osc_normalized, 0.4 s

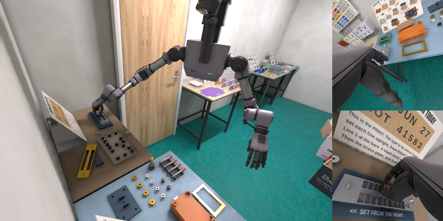R 397 -706 75, 1 0 -100, 71 -71 1, 3, tips 14 34 124, 22 59 125, 5 45 63, -12 42 56, -28 40 51. L 487 386 198, 0 0 -100, -100 0 0, 96, tips 15 12 123, 26 -105 124, 5 -106 125, -16 -106 122, -40 -102 103. Base. Camera 1214 162 795, -81 -29 -51, -38 92 8

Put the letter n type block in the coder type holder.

[0.012, -0.041, -0.007, 0.020, 0.002, -0.041, 0.99, 0.000, 0.000, 0.000, 0.000, 0.000, 0.000, 0.000, 0.000, 0.000, 0.000, 0.000, 0.000, 0.000, 0.000, 0.000, 0.000, 0.000, 0.000, 0.000, 0.000, 0.000, -1.00, 0.000, 0.000, 0.000, 0.000, 0.000, 0.000, 0.000, 0.000, 0.000, 0.000, 0.000, 0.000, 0.000, 0.000, 0.000, 0.000, 0.000, 0.000]
